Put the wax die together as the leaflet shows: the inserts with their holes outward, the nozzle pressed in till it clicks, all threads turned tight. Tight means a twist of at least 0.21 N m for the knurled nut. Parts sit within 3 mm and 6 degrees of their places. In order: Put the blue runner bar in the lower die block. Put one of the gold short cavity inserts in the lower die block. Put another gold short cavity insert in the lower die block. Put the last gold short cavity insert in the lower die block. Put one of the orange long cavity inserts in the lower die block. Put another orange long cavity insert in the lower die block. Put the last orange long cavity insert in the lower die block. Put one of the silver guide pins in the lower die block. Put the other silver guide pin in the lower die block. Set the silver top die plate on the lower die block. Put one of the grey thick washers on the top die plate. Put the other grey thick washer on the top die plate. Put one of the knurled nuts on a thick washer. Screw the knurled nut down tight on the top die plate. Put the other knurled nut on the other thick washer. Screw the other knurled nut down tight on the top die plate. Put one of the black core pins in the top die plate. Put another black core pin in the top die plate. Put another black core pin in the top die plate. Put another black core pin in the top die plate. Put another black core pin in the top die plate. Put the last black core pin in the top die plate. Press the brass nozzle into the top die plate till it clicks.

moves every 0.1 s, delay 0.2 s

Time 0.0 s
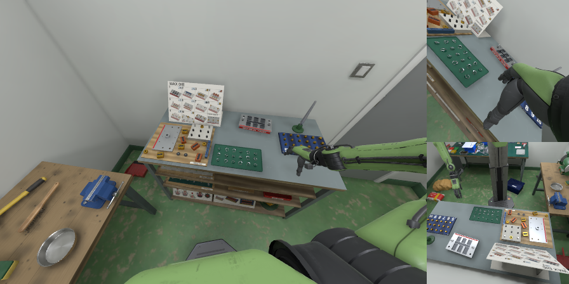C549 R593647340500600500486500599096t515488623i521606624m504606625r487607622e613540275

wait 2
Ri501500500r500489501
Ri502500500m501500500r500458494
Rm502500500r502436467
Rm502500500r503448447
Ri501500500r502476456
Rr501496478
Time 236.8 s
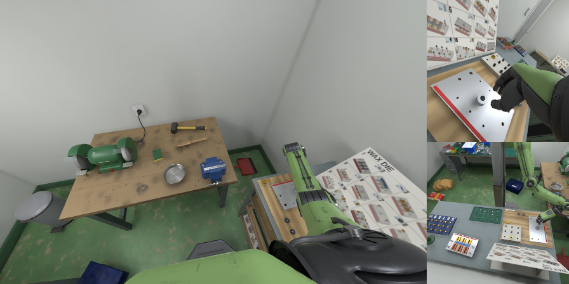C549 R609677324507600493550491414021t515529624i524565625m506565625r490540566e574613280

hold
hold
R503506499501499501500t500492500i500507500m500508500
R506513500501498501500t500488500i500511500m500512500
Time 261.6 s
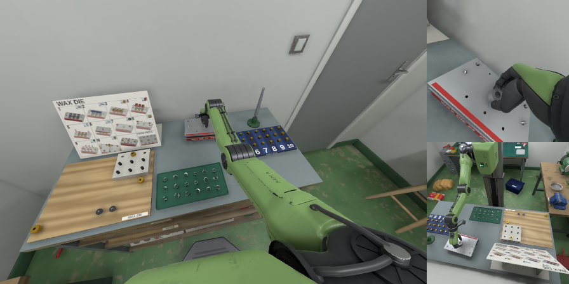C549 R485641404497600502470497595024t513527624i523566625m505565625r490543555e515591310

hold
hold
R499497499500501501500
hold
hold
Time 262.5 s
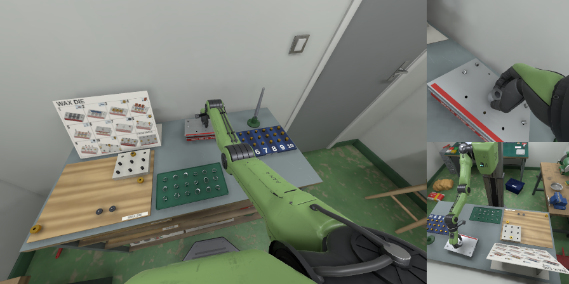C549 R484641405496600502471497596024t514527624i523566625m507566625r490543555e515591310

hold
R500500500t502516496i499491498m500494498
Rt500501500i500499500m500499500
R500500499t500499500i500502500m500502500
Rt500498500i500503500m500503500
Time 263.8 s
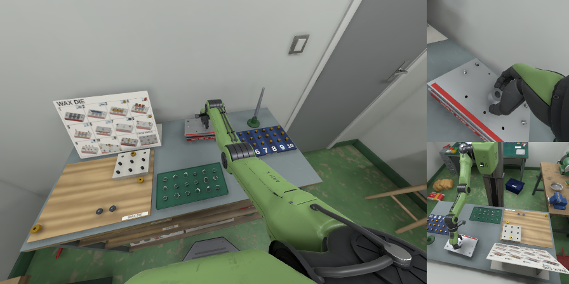C549 R485641405496600502471497596045t514517625i523577626m507577626r490541563e515591311

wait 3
R500500500
R500501501
hold
hold
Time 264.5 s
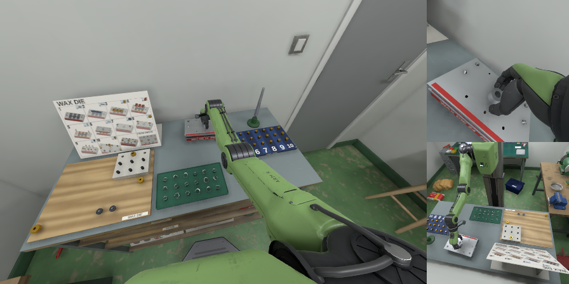C549 R484641405496600502471497596045t514517625i523577626m507577626r490540566e515591311

R500500500
Rt501501500
R500499500
R500491500
R501483499
R506480495499500499500
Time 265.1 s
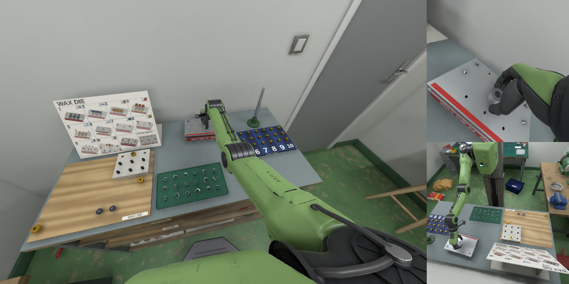C549 R485640405496600502471497596044t515517625i523577626m507577626r490540566e515591311

R513484490498501499500
R522491482497503499500
R529497476497504499500
R534501471498505499500
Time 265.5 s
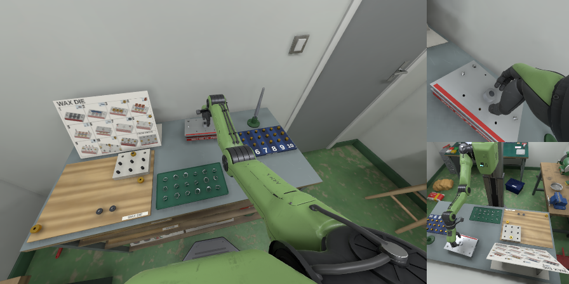C549 R489634401497600500472499596044t515518625i523577626m507577626r490540566e517596308

R536501469499506499500
R537501467499507499500
R537500466499508499500
R537501467500509499500
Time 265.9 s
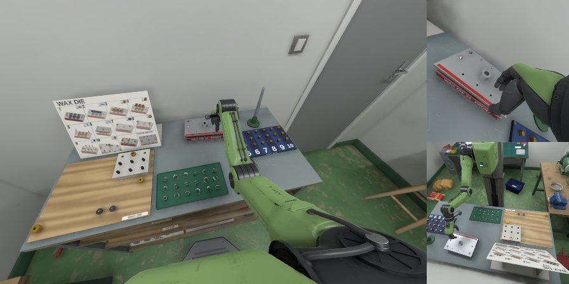C549 R503634389498600499481501598044t515518625i523577626m507577626r490540566e523610298

R535501468500509499500
R531501472500508499500
R525500477500507499500
R518501483500506499500
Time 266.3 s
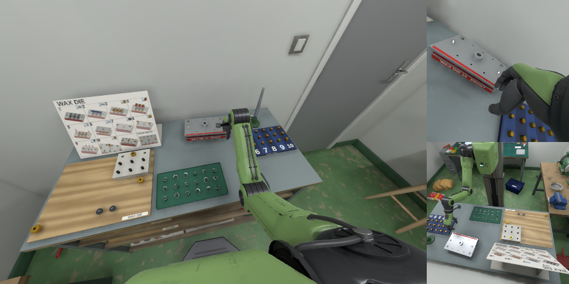C549 R517634376499600500493500600044t515518625i523577626m507577626r490540566e532619288

R513500489500504500500
R506500494
hold
hold
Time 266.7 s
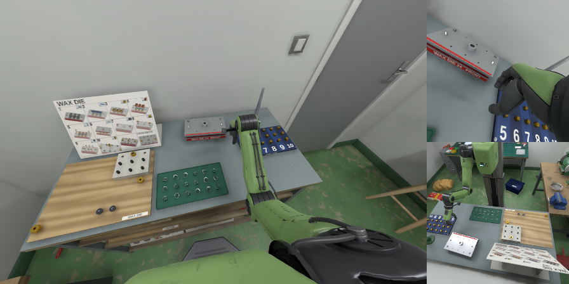C549 R523634370499600500499500600044t515518625i523577626m507577626r490540566e536622284

hold
B500500501
R501500500500500500500 B500500507
B500500516
R500500500 B500500526
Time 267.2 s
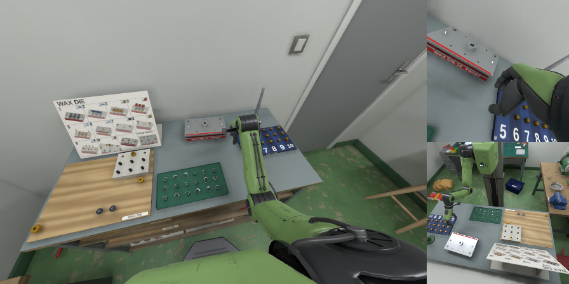C549 R523634370500600500499500600044t515518625i523577626m507577626r490540566e536622284

B500500534
R498500500 B500500542
B500500549
B500500556
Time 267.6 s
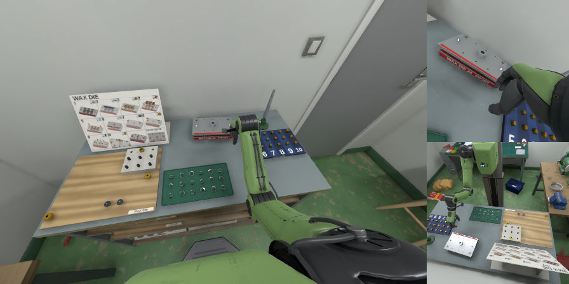C549 R523634370499600500499500600044t515518625i523577626m507577626r490540566e536622283

B500500563
B500500569
R499500501 B500500574
B500500579
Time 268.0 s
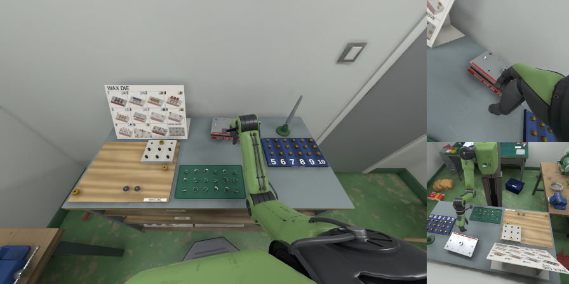C549 R522634370499600500499500600044t515518625i523577626m507577626r490540566e536622283

B500500582
B500500585
B500500587
B500500589
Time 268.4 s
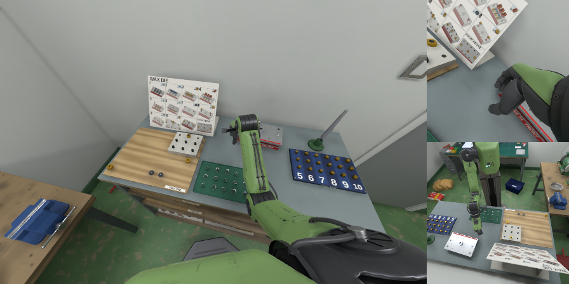C549 R522634370499600500499500600044t515518625i523577626m507577626r490540566e536622284

B500500589
B500500588
B500500586
B500500583
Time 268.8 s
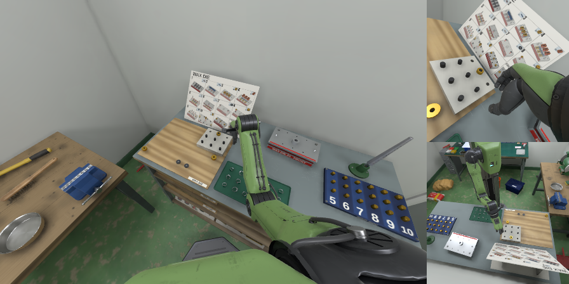C549 R522634370499600500499500600044t515518625i523577626m507577626r490540566e536622284

B500500580
B500500576
B500500572
B500500566
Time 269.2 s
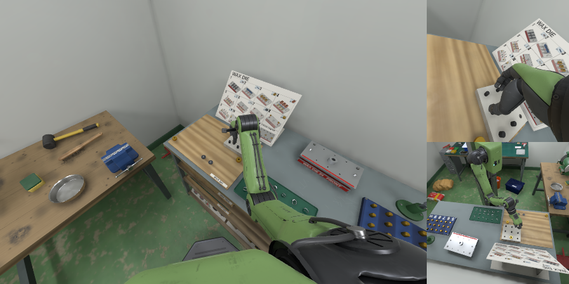C549 R522634370499600500499500600044t515518625i523577626m507577626r490540566e536622284

B500500559
R500499499 B500500552
B500500545
B500500537
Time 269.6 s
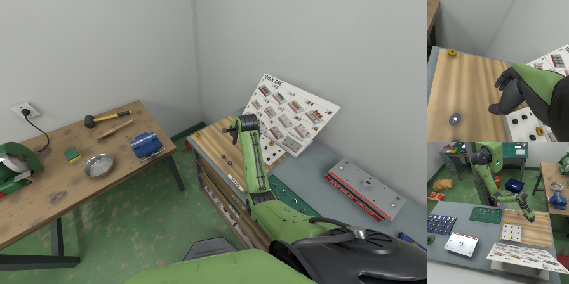C549 R522634370499600500499500600044t515518625i523577626m507577626r490540566e536622284

R500500500 B500500528
B500500520
R501500500 B500500511
hold
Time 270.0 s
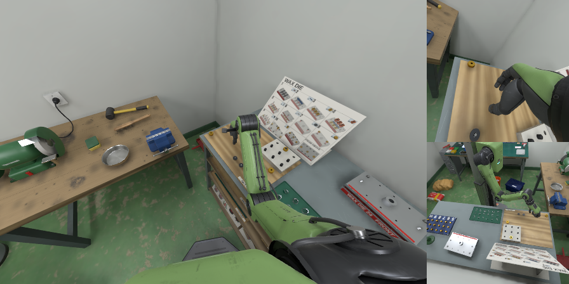C549 R523634370500600500499500600044t515518625i523577626m507577626r490540566e536622284

hold
hold
R503498492500501500500t500506500i500494500m500494500 B500500500
R507497483500502500500
R511497474500503500500
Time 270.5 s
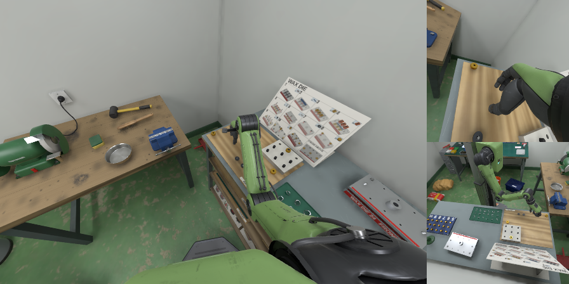C549 R523634370500600500499500600044t515518625i523577626m507577626r490540566e536622283

R513497469500504500500t500509498i500496499m499496499
R513498468500504500500t500500499i500499500m500499500
R512499471500503499500t500499500
R509500478499503499500m500501500
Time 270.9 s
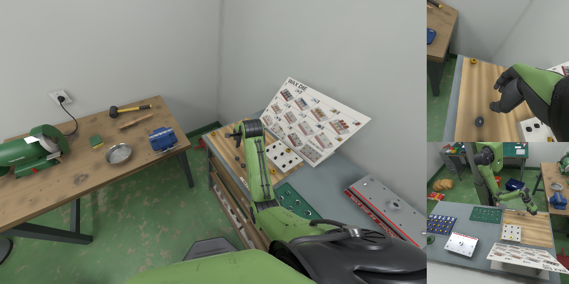C549 R527633359500600501504499600028t515526624i523570625m506570625r490540566e541626275

R506500485
R503500493
hold
R500500500500500500500
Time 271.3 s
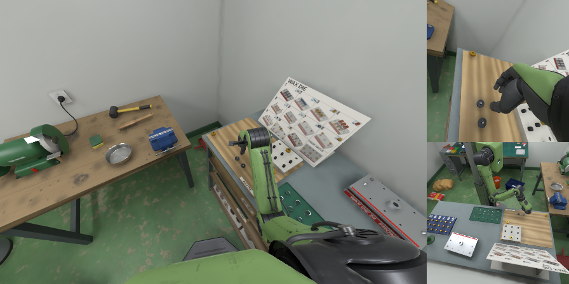C549 R530633351501600500507500600032t515523625i523570626m506570625r490540566e544628270

hold
R500501500
R497509500500499500500
R494519500500497500500
R492526500500496500500
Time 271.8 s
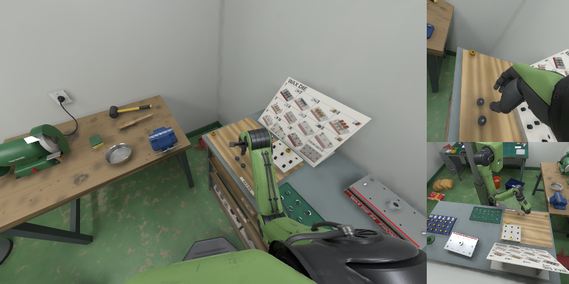C549 R530634351501600500507500600032t515523625i523570626m506570625r490540566e544628269

R493528500500497501500
R495523500500498501500
R498517500
hold
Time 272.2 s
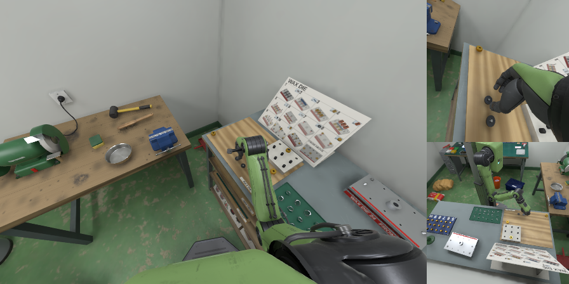C549 R528644351500600500502500600032t515523625i523570626m506570625r490540566e542630263

R500503500
hold
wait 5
R499503500
R499506501
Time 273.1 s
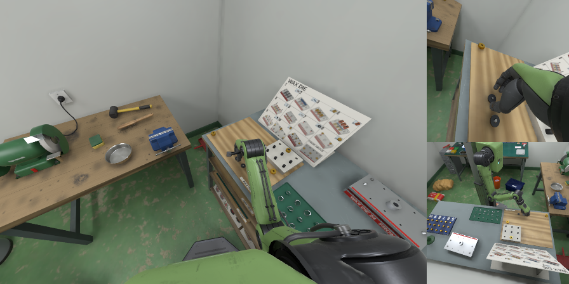C549 R527646351500600500502500600032t515523625i523570626m506570625r490540566e542630262

R500510500500499500500
R500512500
R500511500
R500507500
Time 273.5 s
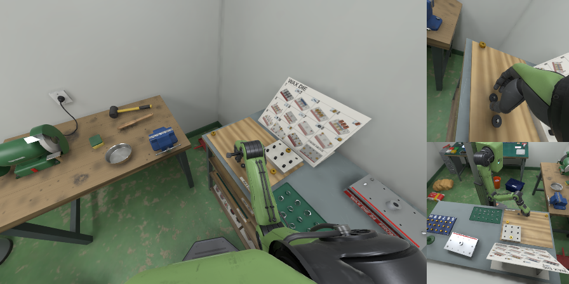C549 R527650351500600500501500600032t515523625i523570626m506570625r490540566e542631261

R500503500
hold
hold
Rt500505500i500495500m500496500
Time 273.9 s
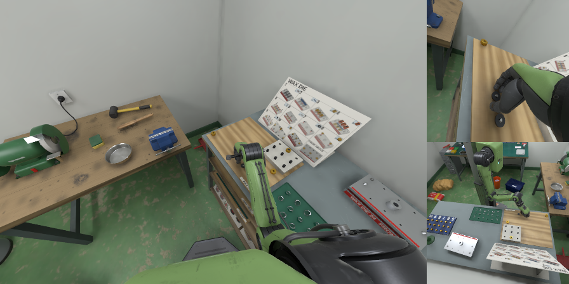C549 R527652351500600500501500600032t515523625i523570626m506570625r490540566e542631260

Rt500506500i500494500m500495500
R500501500t500506500i500494500
Rt500505500i500494500m500495500
Rt500505500i500494500m500495500
Rt500500499i500499500m500495500
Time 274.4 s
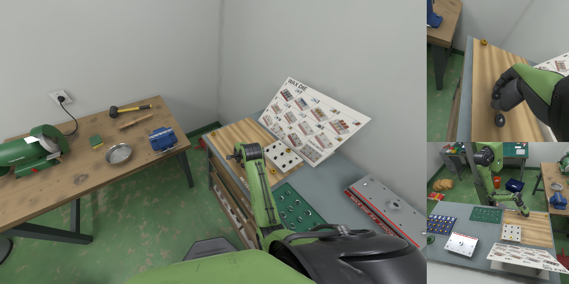C549 R527652351500600500501500600020t515529625i523564626m506565625r490540566e542631260

Rt500499499m500495500
Rt500506499i500496499m500499500
Rt501511498i500493498m500499499r500500498
Rt501510499i500495499m500500499r500500497
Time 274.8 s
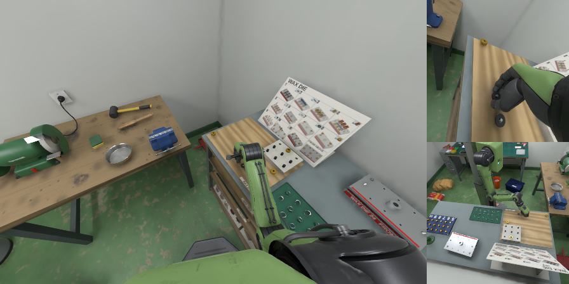C549 R527652351500600500501500600018t515528624i524562626m506561626r490540566e542631260

Rt501509498i499495499m500498499
Rm500497499r500500497
Ri498494498r500500497
hold
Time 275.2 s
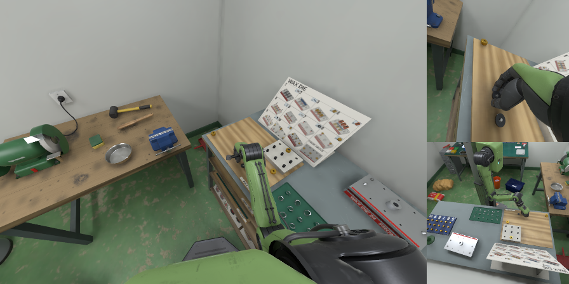C549 R527652351500600500501500600016t515531625i524562626m506562625r490540563e542631260

Rt501509498i499493498r500500497
hold
Rm500497498r500501498
R500499500t501510497r500501498
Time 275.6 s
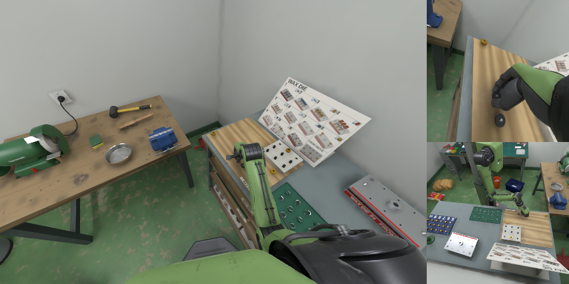C549 R527652351500600500501500600016t515531625i524562626m506562625r490541559e542631260

R500493500
R500485501r500501498
R502476503501502500500i498493498
R505469507501503500500m500496499r500501499
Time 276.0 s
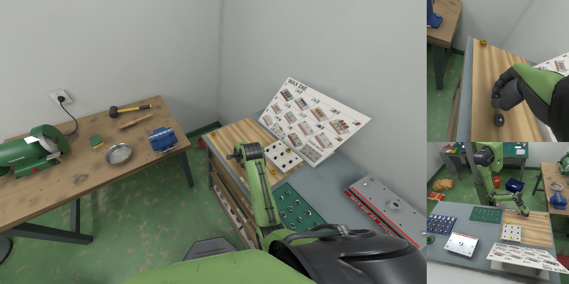C549 R527649351500600500501500600016t515531624i525562626m506562625r490542557e542631261

R513464515501506500500
R521464523501510499500t502510497
R529474531500513500500
R533487534499514500500t502511497
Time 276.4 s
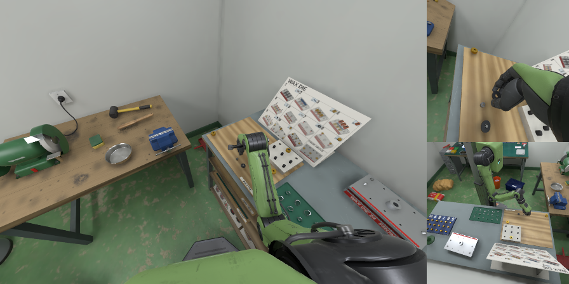C549 R532636357500600502510498599016t515531624i524562626m506562625r490543556e545627272

R532496532499513500500
R527500527499510500500i499492497
R520501519500507500500
R514501513500505500500
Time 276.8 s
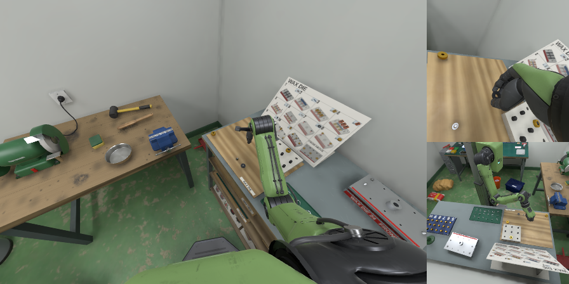C549 R544633369500600500528500596016t516531624i524562626m506562625r490543556e551620283

R508500507
hold
hold
hold
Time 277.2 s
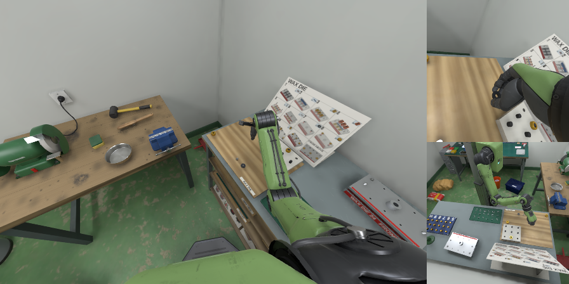C549 R548633373500600500532500595015t516531624i525561625m506562625r490543556e553619285

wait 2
B500500493
B500500481
R501500499 B500500466
R502500499 B500500453
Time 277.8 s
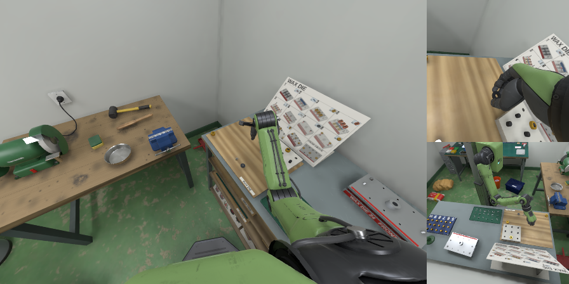C549 R548633373501600500532500595015t516531624i525561625m506562625r490543556e553619285

B500500441
R501500500500501500500 B500500432
B500500425
B500500421
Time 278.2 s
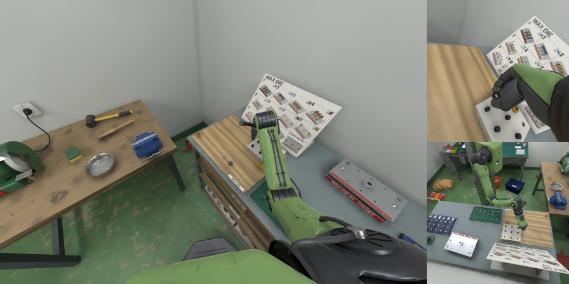C549 R549633373501600500532500595015t516531624i525561625m506562625r490543556e553619285

B500500420
R500500499 B500500421
B500500425
B500500431
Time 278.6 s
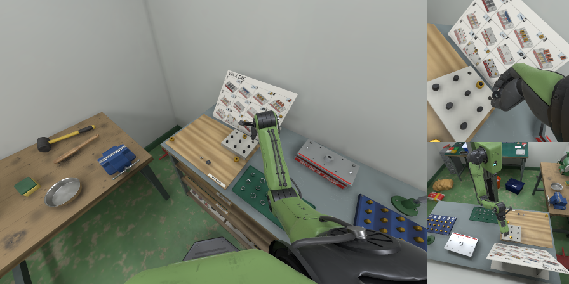C549 R549633373501600500533500595015t516531624i525561625m506562625r490543556e553619285

B500500441
R499499500 B500500452
B500500464
B500500478
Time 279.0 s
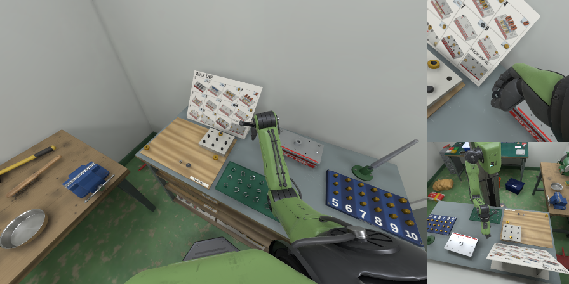C549 R549633373500600500533500595015t516531624i525561625m506562625r490543556e553619285

R499500501
R498500501500499500500
hold
hold
